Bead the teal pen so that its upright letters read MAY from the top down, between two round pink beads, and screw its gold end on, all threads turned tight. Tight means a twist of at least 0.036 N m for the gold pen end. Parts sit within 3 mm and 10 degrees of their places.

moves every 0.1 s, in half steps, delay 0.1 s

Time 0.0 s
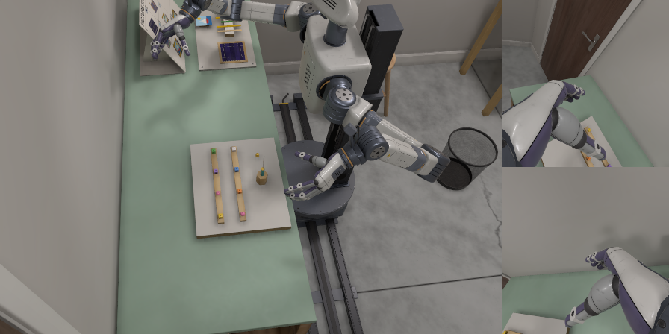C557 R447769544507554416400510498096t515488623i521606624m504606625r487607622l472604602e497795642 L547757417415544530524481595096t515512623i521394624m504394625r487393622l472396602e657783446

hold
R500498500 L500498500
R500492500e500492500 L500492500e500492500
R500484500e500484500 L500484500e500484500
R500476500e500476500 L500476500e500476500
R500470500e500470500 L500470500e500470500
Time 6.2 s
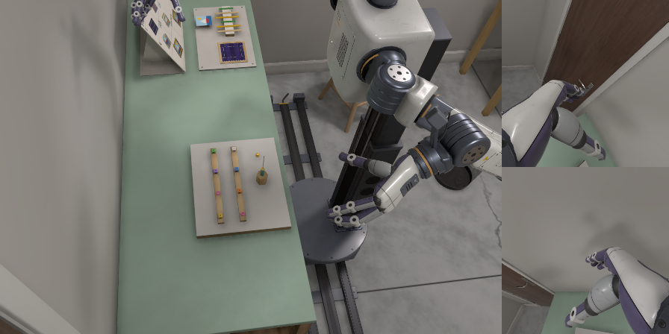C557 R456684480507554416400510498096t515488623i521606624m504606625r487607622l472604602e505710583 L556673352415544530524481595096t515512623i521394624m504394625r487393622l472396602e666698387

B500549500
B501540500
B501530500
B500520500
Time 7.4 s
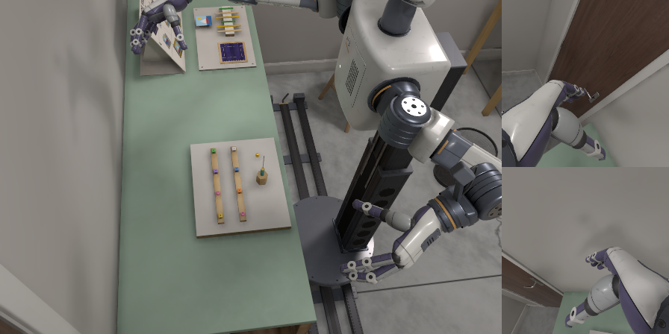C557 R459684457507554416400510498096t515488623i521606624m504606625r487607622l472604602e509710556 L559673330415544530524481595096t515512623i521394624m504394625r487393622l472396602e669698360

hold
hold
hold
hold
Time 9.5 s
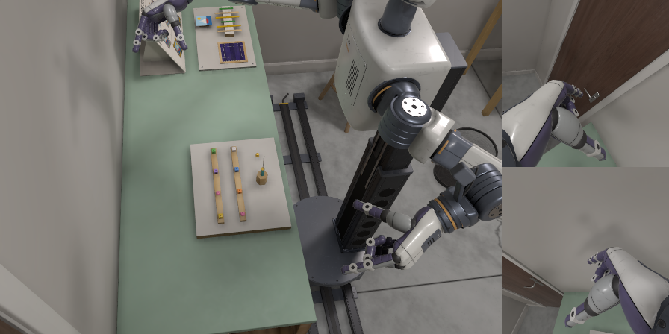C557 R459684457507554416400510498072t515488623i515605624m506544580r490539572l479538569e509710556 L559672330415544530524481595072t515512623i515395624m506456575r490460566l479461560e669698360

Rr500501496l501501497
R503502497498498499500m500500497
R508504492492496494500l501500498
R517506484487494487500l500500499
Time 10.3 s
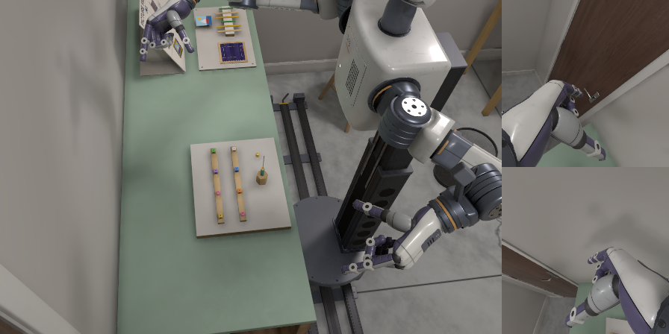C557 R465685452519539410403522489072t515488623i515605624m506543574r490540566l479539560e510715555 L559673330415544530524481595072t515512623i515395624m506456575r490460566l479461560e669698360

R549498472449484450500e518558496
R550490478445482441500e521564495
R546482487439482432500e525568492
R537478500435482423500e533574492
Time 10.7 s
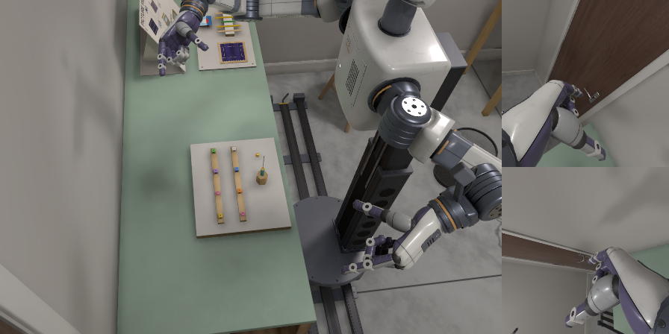C557 R476683446536496407418547466072t515488623i515605624m506543574r490540566l479539560e513727554 L559672330415544530524481595072t515512623i515395624m506456575r490460566l479461560e669698360

R525476517432482413500e541580492
R506478535430482405500e548580493
R488488552427480398500e556584493
R469502567425480392500e564582493
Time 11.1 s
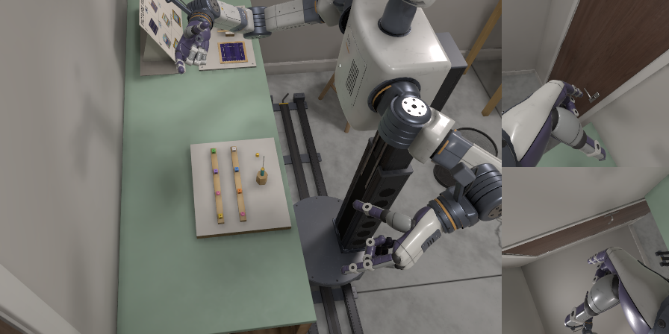C557 R481676450524435428460561431072t515488623i515605624m506543574r490540566l479539560e521743553 L559673330415544530524481595072t515512623i515395624m506456575r490460566l479461560e669698360

R451522581424480386500e572582493
R437550591423480383500e581580493
R432582594421482381500e588576491
R432614594420482379500e597568492
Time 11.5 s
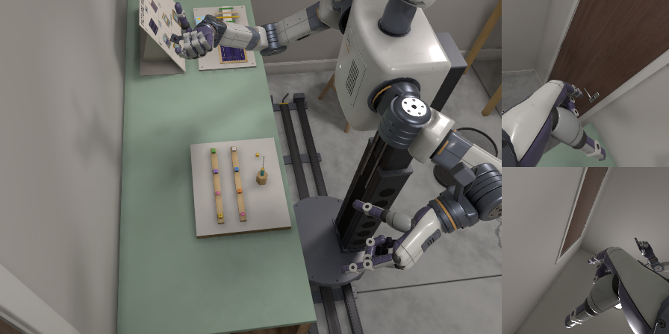C557 R469679468462412472512525404072t515488623i515605624m506543574r490540566l479539560e535759552 L559673330415544530524481595072t515512623i515395624m506456575r490460566l479461560e669699360

R441646590418482378500e603562492
R459668580418482380500
R481686568421486383500
R507696556421488385500
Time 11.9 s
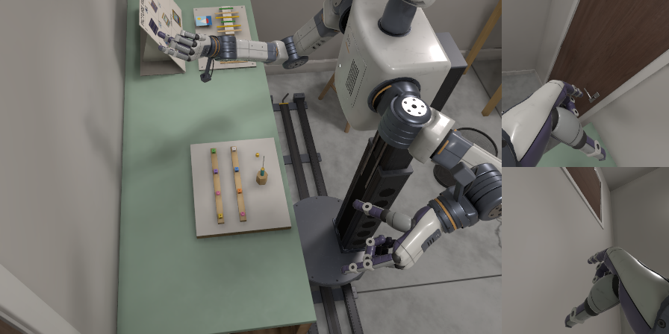C557 R454710487405469500515454413072t515488623i515605624m506543574r490540566l479539560e556771552 L559672330415544530524481595072t515512623i515395624m506456575r490460566l479461560e669698360

R533700544422490389500
R558690529423494393500
R578674519429498400500
R594652509435498406500e597506494
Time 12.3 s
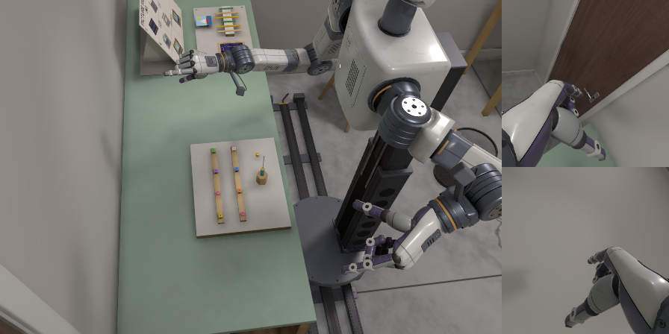C557 R460754497412546488465420450072t515488623i515605624m506543574r490540566l479539560e578777552 L559672330415544530524481595072t515512623i515395624m506456575r490460566l479461560e669698360

R603632500440498411500e591500495
R608608495444500419500e583494497
R609588493449502424500e576490499
R602568490455502432500e567488498
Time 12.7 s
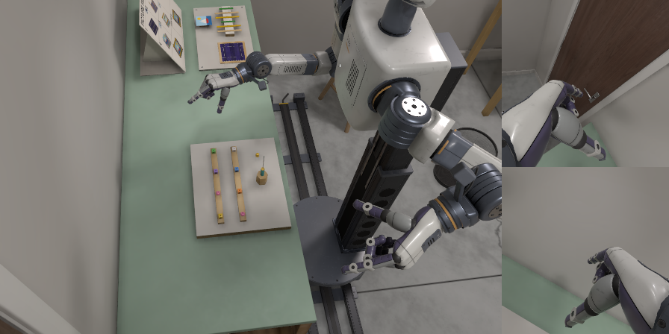C557 R480781496450577461423439479072t515488623i515605624m506543574r490540566l479539560e598777552 L559672330415544530524481595072t515512623i515395624m506456575r490460566l479461560e669698360

R594552490461500441500e557486499
R582536491468500450500e549486501
R570524494474500459500e542488502
R556516495480500468500e531490503
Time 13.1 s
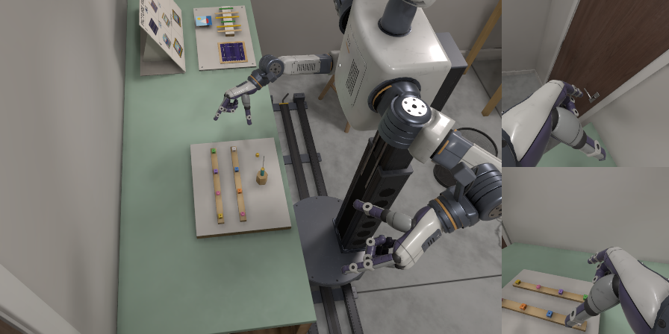C557 R502794494486576437403477494072t515488623i515605624m506543574r490540566l479539560e611774552 L559672330415544530524481595072t515512623i515395624m506456575r490460566l479461560e669698360

R542512496484500475500e523492501
R526506496490500484500
hold
R502500500
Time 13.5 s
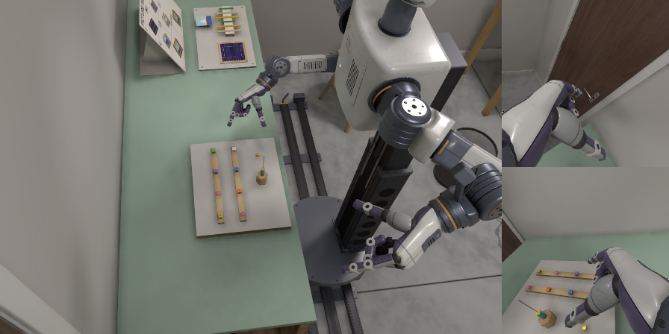C557 R515797492502567426400499496072t515488623i515605624m506543574r490540566l479539560e617773552 L560672330415544530524481595072t515512623i515395624m506456575r490460566l479461560e669698360

hold
hold
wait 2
L494500501498502499500
L486500503495504497500
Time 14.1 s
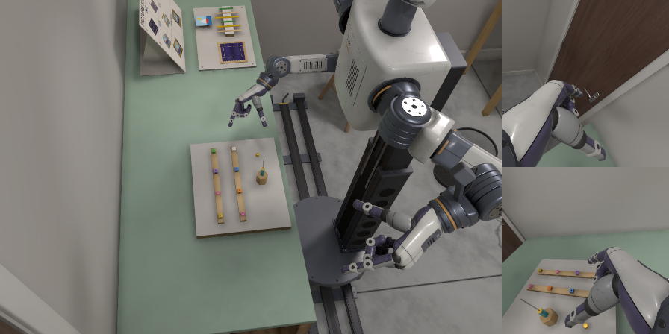C557 R515797492503567426400500496072t515488623i515605624m506543574r490540566l479539560e617773552 L559672330415544530524481595072t515512623i515395624m506456575r490460566l479461560e669698360

L475500508492508494500
L466500512490512492500e481478480
L455502517485516489500e478470476
L445504521483518488500e464466467
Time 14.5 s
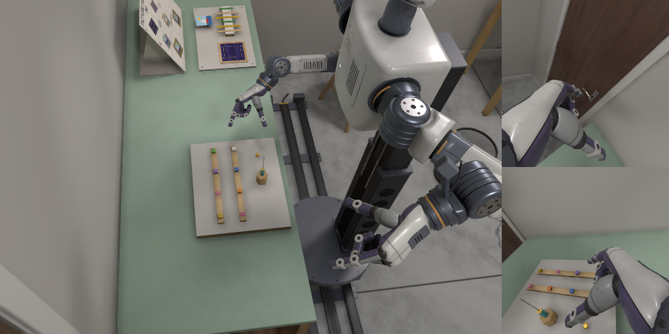C557 R515797492503567426400500496072t515488623i515605624m506543574r490540566l479539560e617773552 L554673332420550533530486594072t515512623i515395624m506456575r490460566l479461560e666696357

L434508526480522486500e456468461
L425516532478526487500e447468459
L417524538478532485500e438470455
L412532545478536485500e427474453
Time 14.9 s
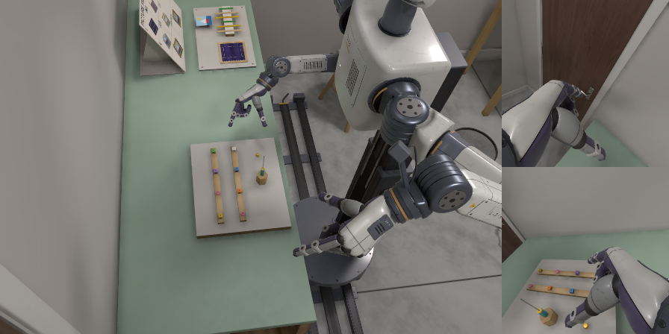C557 R515797492503567426400500496072t515488623i515605624m506543574r490540566l479539560e617773552 L542675337430561536542495590072t515512623i515395624m506456575r490460566l479461560e658689349

L410540552478538485500e419480453
L407550559480540486500e411488455
L408560565483542488500e406498458
L410572571485544489500e400516460
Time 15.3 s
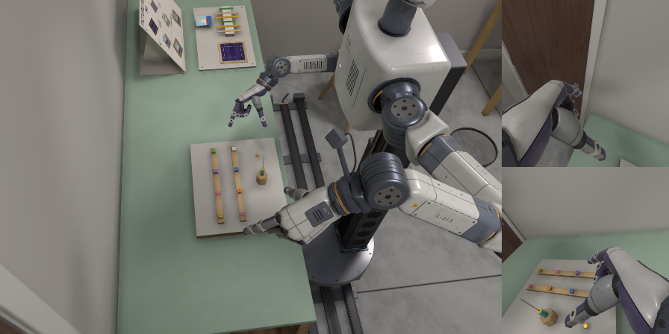C557 R515797492503567426400500496072t515488623i515605624m506543574r490540566l479539560e617773552 L522685349452576544568502573072t515512623i515395624m506456575r490460566l479461560e641684339

R500500500 L415582576488546491500e400528466
L422592580492546494500e399546472
L431600582497544495500
Re500500498 L442602584500542498500e413574490
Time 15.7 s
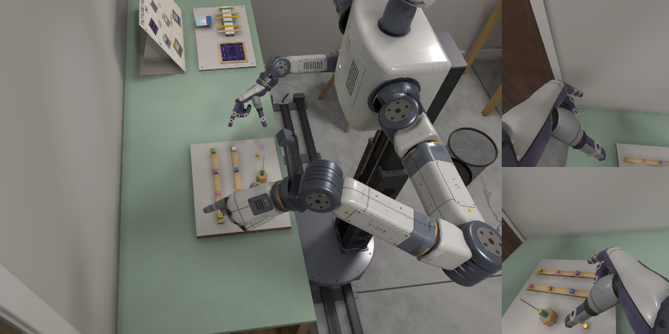C557 R515797492503567426400500496072t515488623i515605624m506543574r490540566l479539560e617773552 L505704366473582550589501546072t515512623i515395624m506456575r490460566l479461560e619690331

L454608583504542499500e424588499
L465610578509536502500e439602510
L475608576511532504500e451610520
L484610574513528503500e466616529
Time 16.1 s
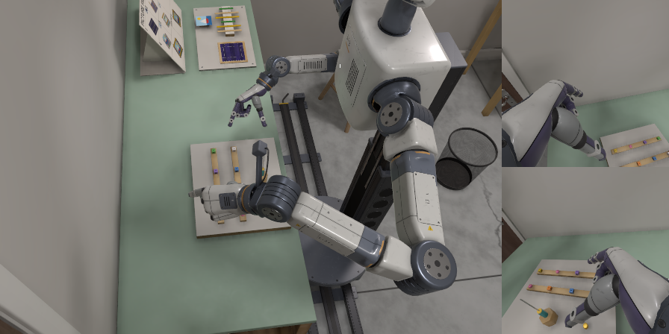C557 R515797492503567426400500496072t515488623i515605624m506543574r490540566l479539560e617772551 L496726383489580559598500519072t515512623i515395624m506456575r490460566l479461560e602709331

L494610569515522505500e480618538
L501610564515516505500e499618548
L509604553515512505500e515612554
L517602547517508504500e527606561
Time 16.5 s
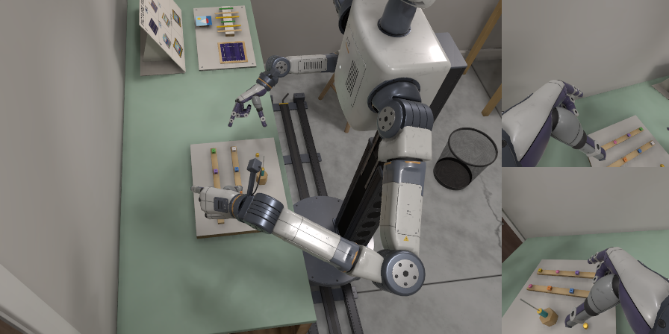C557 R515797492503567426400500496072t515488623i515605624m506543574r490540566l479539560e617773552 L495749397496573568600502504072t515512623i515395624m506456575r490460566l479461560e598733338

L524598540517502502500e540596565
L529594534515498503500e547586567
L531590528513496501500e553574568
L534584523510494500500e555562567
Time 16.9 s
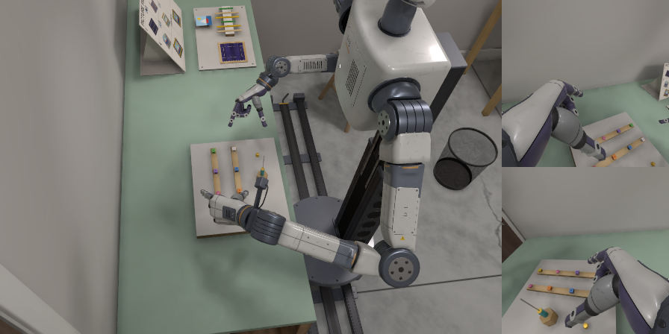C557 R515798492503567426400500496072t515488623i515605624m506543574r490540566l479539560e617773552 L500769406495564577600504503072t515512623i515395624m506456575r490460566l479461560e605754352

L537580518508492498500e557552567
L536572514508492498500e554540561
L536566512506492499500e550532556
L535556508503492497500e544524549
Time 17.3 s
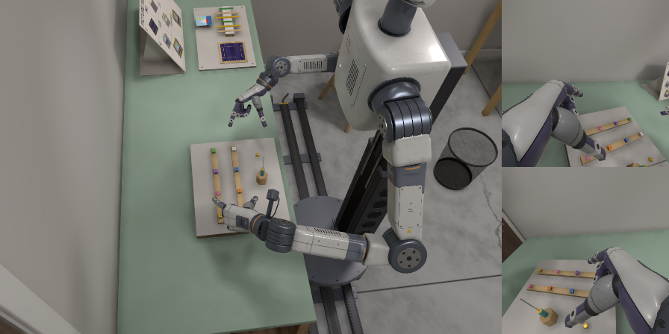C557 R515797492503567426400500496072t515488623i515605624m506543574r490540566l479539560e617773552 L507783409492560580600503508072t515512623i515395624m506456575r490460566l479461560e616765366

L532548507503492497500e541518542
L526538504503494497500e533512535
L519528504501496498500e522506526
L513518503e514504517
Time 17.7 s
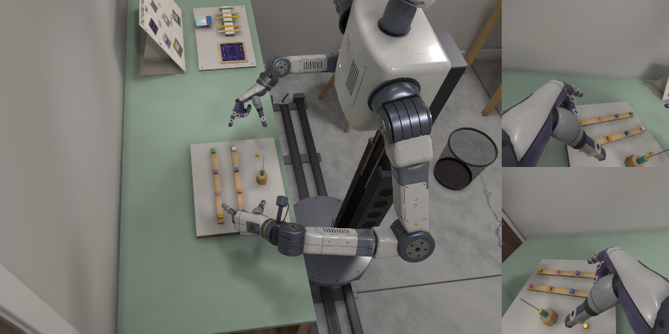C557 R515797492503567426400500496072t515488623i515605624m506543574r490540566l479539560e617773552 L514794411488557581599501514072t515512623i515395624m506456575r490460566l479461560e625769375

L506510501500498498500
L502502500
hold
hold
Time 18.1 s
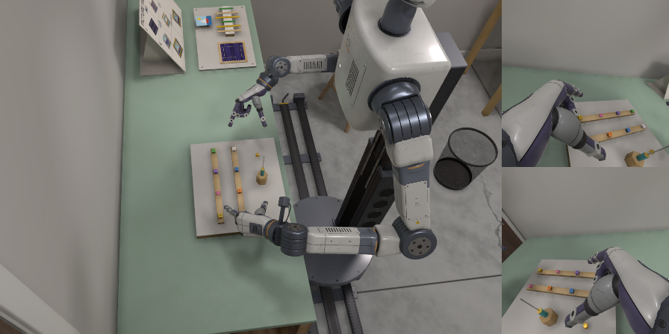C557 R515797492503567426400500496072t515488623i515605624m506543574r490540566l479539560e617773552 L515796411488557581599500515072t515512623i515395624m506456575r490460566l479461560e627770378

hold
Rt500503501i500494501 L499510502t500497501i500506501
Rt500512502i500483502 L497520507498500500500t500488502i500517502
Rt500511501i500483501 L498528511t500489501i500517501
Rt500513500i500486500 L499534513498500500500t500487500i500513500
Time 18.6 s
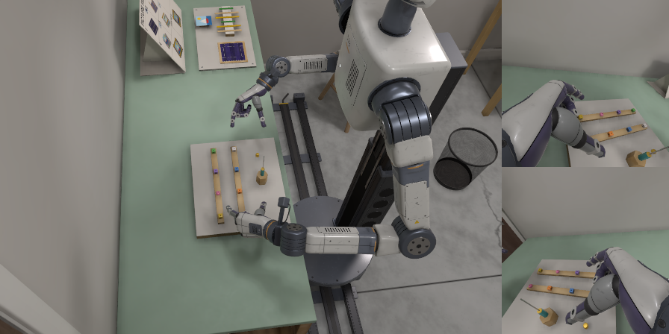C557 R515797492503567426400500496059t515495625i515594625m506543574r490540566l479539560e617773552 L515799412488558581599500515059t515505625i515406625m506456575r490460566l479461560e627770378

Rt500509500i500488500 L497542515496500499500t500491500i500511500
Rt500511500i500487500 L497546515496500499500t500489500i500513500
Rt500513500i500488500 L498550517494500499500t500487500i500513500
Ri500495500 L498552519494500499500i500506500
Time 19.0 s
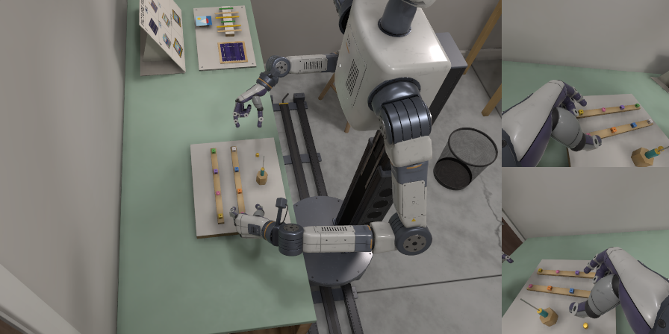C557 R515797492503567426400500496038t515508625i515578625m506543574r490540566l479539560e617773552 L514808415489560579599500514038t515492625i515422625m506456575r490460566l479461560e626772381

Rt500510500i500495500 L496548519494500499500t500490500i500505500
Rt500505500i500499500 L498546517t500491500
Rt500504500i500491499m500500499r500500499l500500499 L498542517496500501500t500496499i501508499m500500499r500500499l500500499
Rt500503500i500498500m499500500r499500500l500500501 L498542517t500498500i500501500r500499500
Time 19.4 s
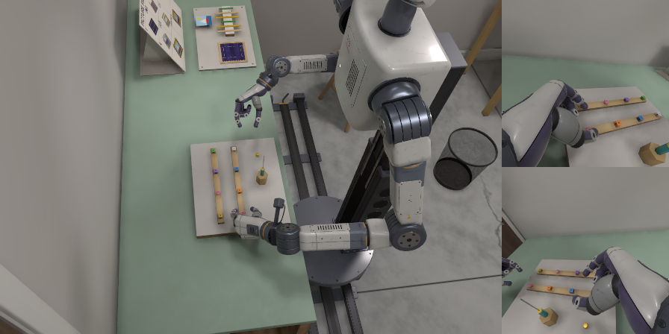C557 R515797492503567426400500496025t515518625i515572625m506543574r490540566l479539560e617773552 L514818419489563577599500514023t515480625i515428625m506456575r490460566l479461560e624774385

Rt500506499i500495499m500500499r499500500l501500500 L497538515t500495499i500506499r500500499
Rt501515497i502488497m500500498r500501498l500500498 L497532515498500499500t501486497i501512497m500500497r500500497l501499498
Rt500502500i500502500m500500501r501500500l501500500 L499526513t500498500i500502500m500500501r499500500l501500500
Ri499505501l500500501 L498520509t500503501i500494501m500500501r500500501l500500501
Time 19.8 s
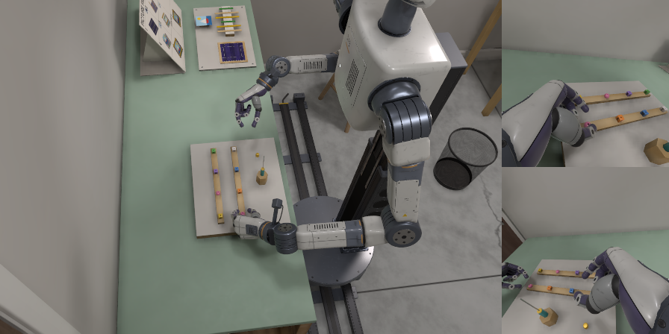C557 R515797492503567426400500496010t516528623i516563624m506543572r490540565l479539559e617773552 L513825422489564576599500514009t516471623i516438623m506457572r490460564l479461558e622776389

Rl500500501 Li499490502
L499502502
hold
hold
L500518500t500493500i500505500
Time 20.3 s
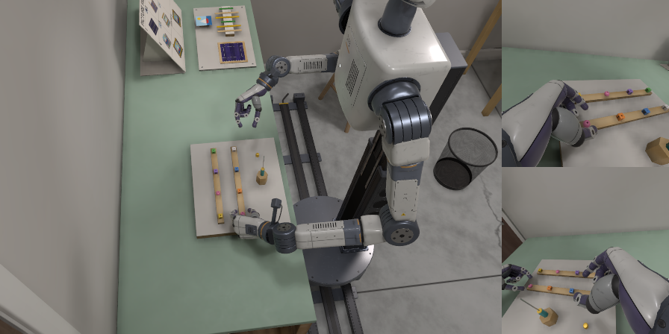C557 R515797492503567426400500496019t515523624i515571625m506543575r491540566l479539559e617773552 L513827423489564576599500514020t515477624i515429625m506457574r490460566l478461560e621776390

L500534500
L500534500
L500522500t500495500i500505500
L500510500t500496500i500505500
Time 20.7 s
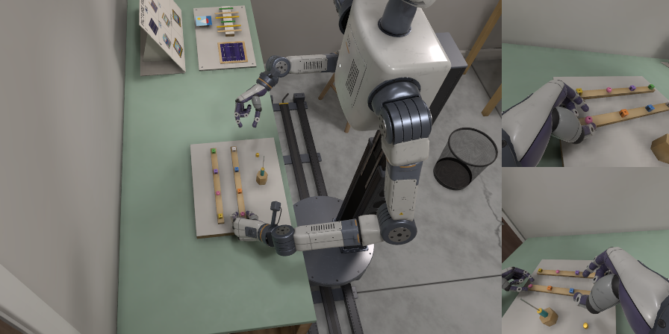C557 R515797492503567426400500496019t515523624i515571625m506543575r491540566l479539559e617773552 L513832423489564576599500514011t515471625i515433625m506457574r490460566l478461560e620777391

Lt500496500i500505500
L500500500t499495500i500505500
Lt499500500i500505500
Lt500501500i501505500
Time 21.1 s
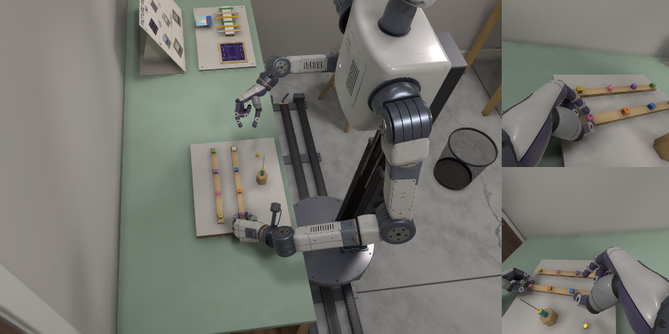C557 R515797492503567426400500496019t515523624i515571625m506543575r491540566l479539559e617773552 L513834423489564576599500514005t515468625i516439626m506457574r490460566l478461560e619777391

Lt500495499i500503499
Lt501487496i501508497m500500498r500500498l501500498
Lt502480494i502513495m500500497r500500497
Lt502480493i503516494l501500497
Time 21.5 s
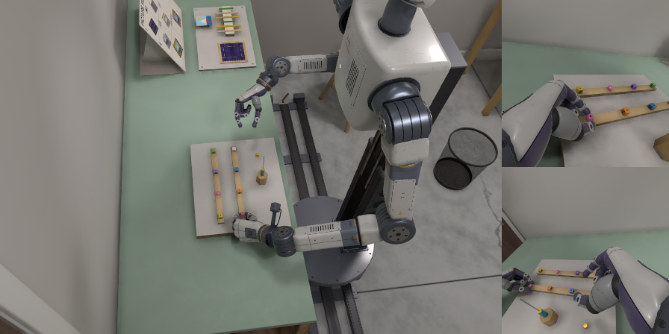C557 R515797492503567426400500496019t515523624i515571625m506543575r491540566l479539559e617773552 L513834423489564576599500514004t515468625i516441626m506456574r490460566l478461560e619777391

Lm500500497r500500497l501500497
Li503517494m500500497r500500497
L498490500m500500497r500500497l501500498
L498476500t502482494m500500497r500500497l500500498
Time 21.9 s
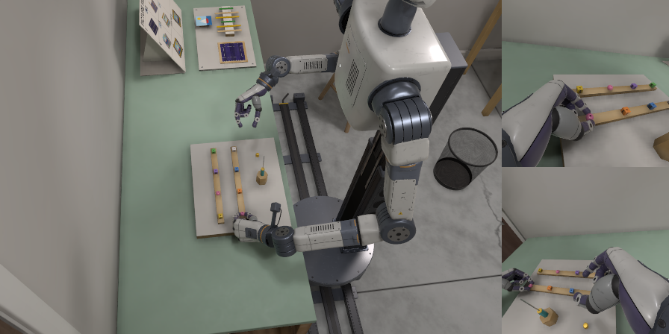C557 R515797492503567426400500496019t515523624i515571625m506543575r491540566l479539559e617773552 L513834423489564576599500514002t515466624i516441626m506456570r490460562l479461556e619777391

L499452502
L504432507500502500500m500500497r500499497l500500498
L509420522500504500500e523492494
L514416540500504500500m500500497l500499498
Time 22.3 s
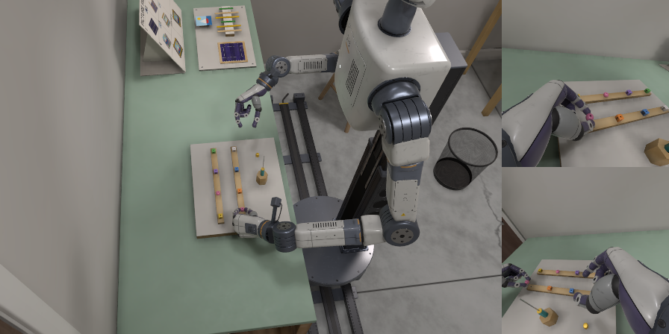C557 R515797492503567426400500496019t515523624i515571625m506543575r491540566l479539559e617773552 L513827423489564576599500514002t515466624i516441626m507456567r490460559l479461554e622776389

L520420557500504500500
L522428567500506500500m500499498r499499499
L523432571502506500500
L525434570m500499499r499499499l500499499
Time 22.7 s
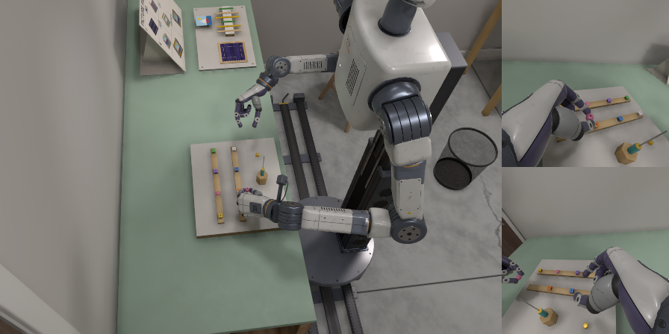C557 R515797492503567426400500496019t515523624i515571625m506543575r491540566l479539559e617772552 L516810432491565576599500511002t515466624i516441626m507456564r491459557l479460552e627775392

L532448564502504500500
L540464558500504500500
L542482546r500498499l500499500
L538494532e535492527
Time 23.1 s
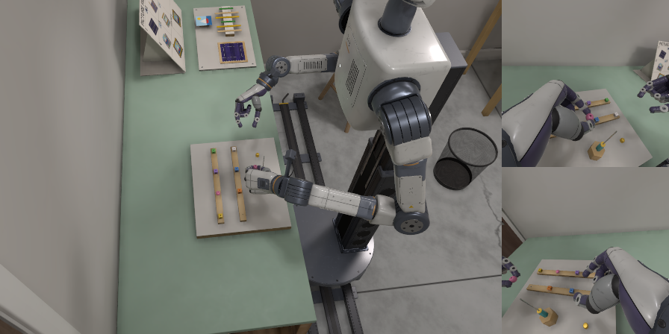C557 R515797492503567426400500496019t515523624i515571625m506543575r491540566l479539559e617772552 L523797448494564576600500508003t515466624i516441626m507455563r490458556l478459551e632776399

L523500517502502500500e522496515
Le507498504
L500502500
hold
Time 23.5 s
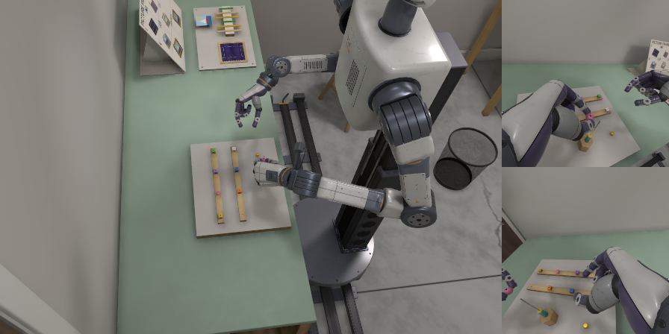C557 R515797492503567426400500496019t515523624i515571625m506543575r491540566l479539559e617773552 L529796453494564577600500507003t515466624i516441626m507455563r490457556l478458551e636775403

hold
hold
L500500502
L499500506e500502498
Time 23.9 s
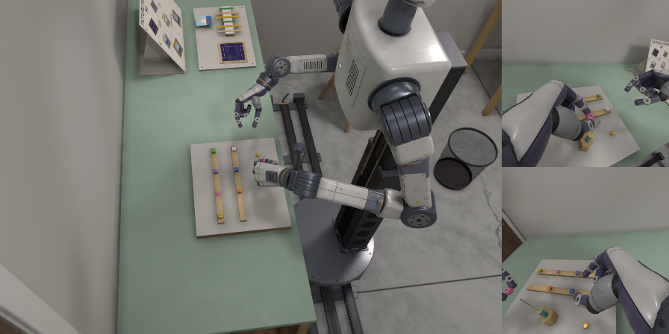C557 R515797492503567426400500496019t515523624i515571625m506543575r491540566l479539559e617772552 L529796452495564577600500507003t515466624i516441626m507455563r490457556l478458551e636774402

L500500510e500502498
L501500512e500500498
L503500512e500500498
L503500512e500500498
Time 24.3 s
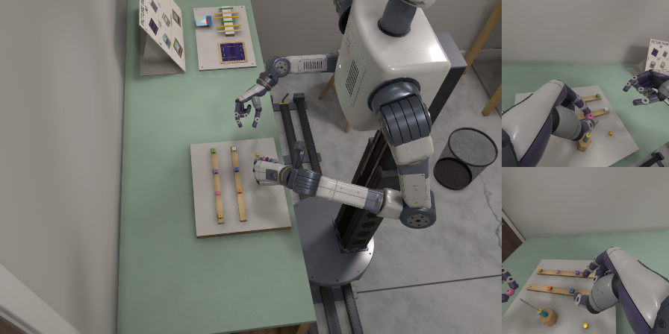C557 R515797492503567426400500496019t515523624i515571625m506543575r491540566l479539559e617773552 L529796454495564577600500507003t515466624i516441626m507455563r490457556l478458551e636775402

L501500512t503482494i502517493e500500498
L501500512e498500500
L501500512e501502504
L501500512e502502508
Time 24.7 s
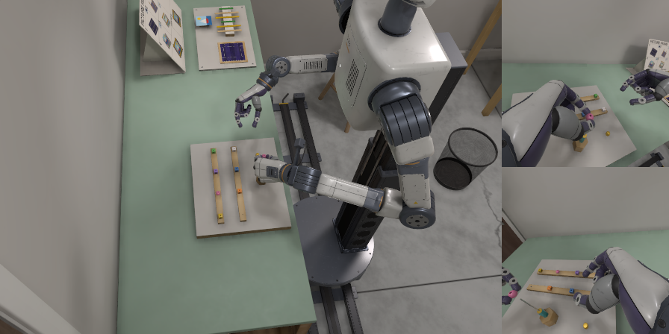C557 R515797492503567426400500496019t515523624i515571625m506543575r491540566l479539559e617773552 L529796456494564577600500507003t515466625i516442626m507455563r490457556l478458551e636775402

L503500512
L502500510
L501502506
L500506502
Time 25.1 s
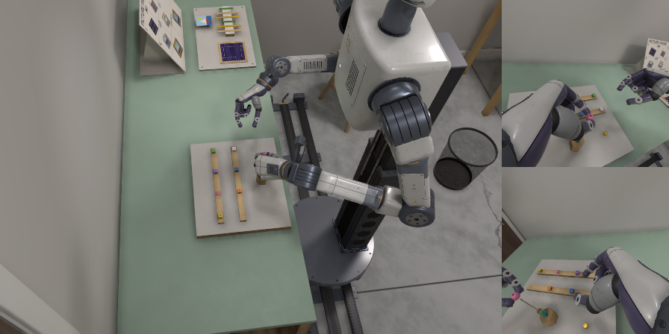C557 R515797492503567426400500496019t515523624i515571625m506543575r491540566l479539559e617773552 L529796459495564577600500507003t516466625i516442625m507455563r490457556l478458551e636775404

L500510500
L500512500
L500512500
L500512500
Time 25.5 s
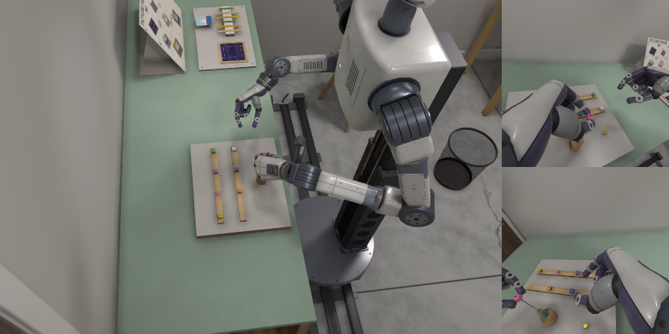C557 R515797492503567426400500496019t515523624i515571625m506543575r491540566l479539559e617773552 L530798459495564577600500507003t516466625i516442625m507455563r490457556l478458551e636775404

L500510498
hold
hold
hold
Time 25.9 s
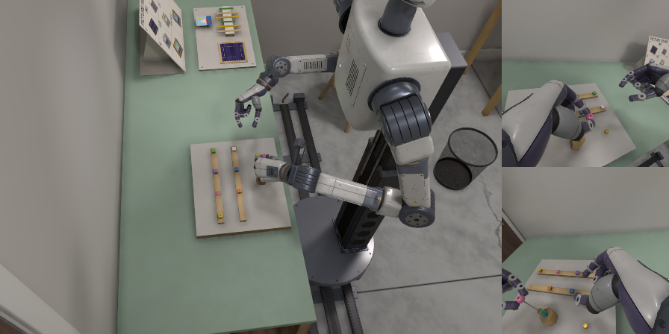C557 R515797492503567426400500496019t515523624i515571625m506543575r491540566l479539559e617773552 L529800459495564577600500507003t516466625i516442625m507455563r490457556l478458551e636775403

L500520502
L500542502
L500556500
L500558498
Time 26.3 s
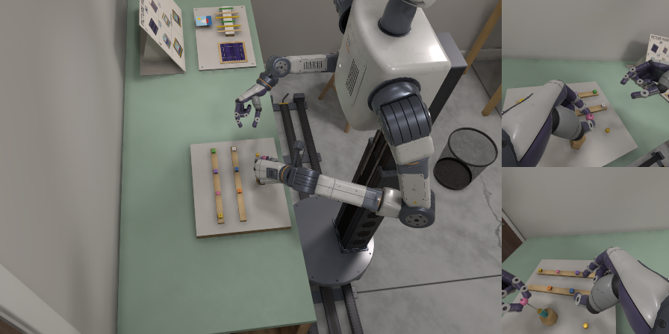C557 R515797492503567426400500496019t515523624i515571625m506543575r491540566l479539559e617773552 L530804460495564577600500507003t516466625i516442625m507455563r490457556l478458551e636775402

L500556498
L502546500498500500500
L502526500
hold
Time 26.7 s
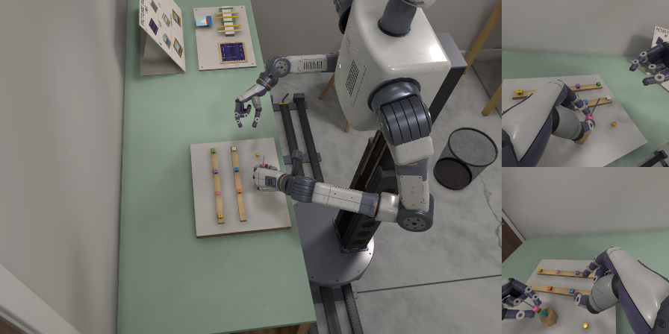C557 R515797492503567426400500496019t515523624i515571625m506543575r491540566l479539559e617773552 L529815459495564576600500507003t516466625i516442625m507455563r490457556l478458551e634775400

hold
L500500500
R496502501 Lt501486496i502513496
R480516501500498500500 L498502500t501495499i501504499
R457532502498496500500 Lt500501500i500499500
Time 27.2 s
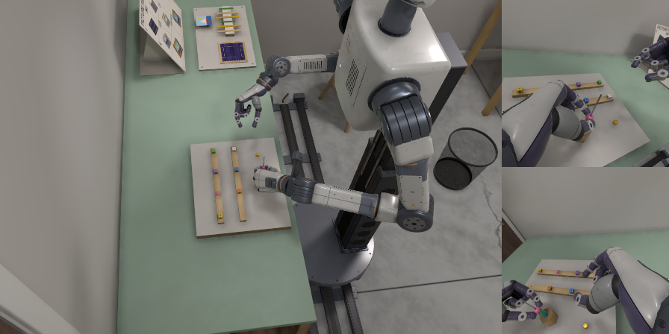C557 R515797492503567426400500496019t515523624i515571625m506543575r491540566l479539559e617773552 L530816459494565576600500507003t516466625i516442625m507455563r490457556l478458551e634775400

R435548503498496499500 L500500498t500503500i500497500
R419558505498494499500 L500498490t500505500i499496500
R412564502498492500500 L501492469t500512499i499488499m500502503r500502504l501502502
R412566502498492500500 L502482448500498500500t499510499i499490499m500501504l500501502
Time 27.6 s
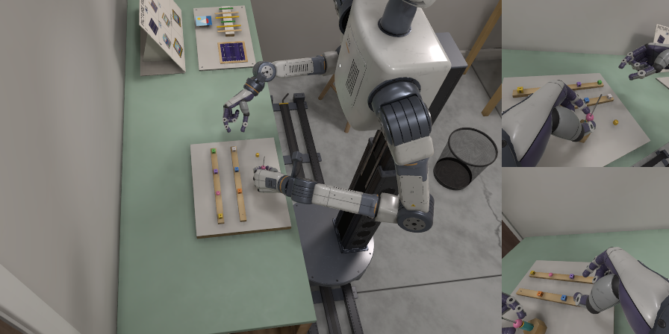C557 R505805493505566425400500493019t515523624i515571625m506543575r491540566l479539559e603776553 L530816459494565576600500507006t516468625i516439626m507455563r490457556l478458551e634775399

R423568498498494500500 L497470433500494500500t500506500i500493500m500501508r500502507l501502506
R440566491498494500500 L490458430500490500500m500501507r500500504l500501503
R465560484 L485452428498486499500m500500506r500500503
R486550483 L483452430498486499500t500499500m500500502r500500502l501501503
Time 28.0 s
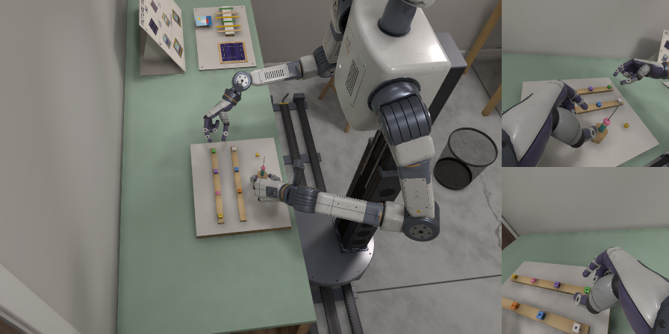C557 R487821492511564424401500486019t515523624i515571625m506543575r491540566l479539559e584778551 L529810446491565576599500511021t515478625i515428626m507457570r490459562l478460556e636772391

R497530488 L486456431498486499500m499499502r500500502
R501510494 L487458437498486500500r500500502e508494490
L490466449498490500500r500500502e505496495
L492476465498494500500m500500501l500499501e501496494
